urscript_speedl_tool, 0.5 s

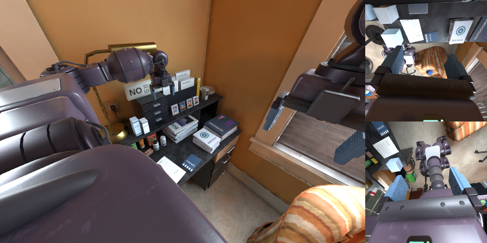R 218 153 162, 0 100 0, 66 0 -75, 94. L -104 279 615, 3 100 2, 87 -4 49, 94. Camera 770, 0 60 80, 100 0 0

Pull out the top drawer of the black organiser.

speedl(in_tool([0.000, 0.000, 0.000, 0.00, 0.00, 0.00]), a=5) # right
rq_move(0) # right
speedl(in_tool([0.060, -0.047, 0.070, 0.07, 0.00, -0.37]), a=5) # left
rq_move(0) # left
